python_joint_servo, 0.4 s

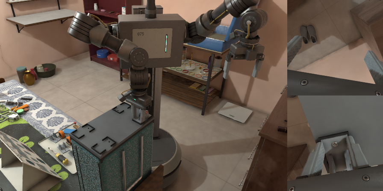R joints 113 12 -120 105 -61 15 47, 501 -110 904, 1 -1 -100, -72 -69 0, 39. L joints 138 22 -135 83 -74 46 140, 563 289 1129, 0 0 -100, 0 100 0, 110. Torso joints 672. Base. Camera 1321 -181 1518, -85 10 -52, 11 99 1
right.servo_j([1.969, 0.206, -2.093, 1.829, -1.065, 0.264, 0.824])
right.gripper.move(0.039)
left.servo_j([2.415, 0.380, -2.353, 1.448, -1.300, 0.807, 2.436])
left.gripper.move(0.110)
torso.move(0.672)
base.move(0.000, 0.000, 0.000)

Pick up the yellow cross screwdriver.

right.servo_j([2.014, 0.207, -2.093, 1.842, -1.062, 0.301, 0.833])
right.gripper.move(0.044)
left.servo_j([2.415, 0.384, -2.351, 1.454, -1.299, 0.803, 2.440])
torso.move(0.673)
